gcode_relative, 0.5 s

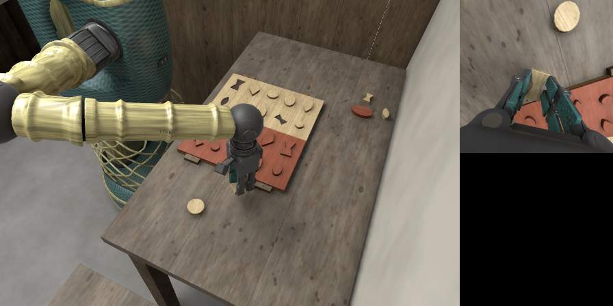R 693 -338 75, 1 -1 -100, -81 59 -1, 30. Base. Camera 906 -813 852, -29 55 -78, 88 47 0

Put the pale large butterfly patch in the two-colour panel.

G91 G1 X-53.2 Y102.9 Z3.9 A0.0 B-0.2 C7.3 S21.1
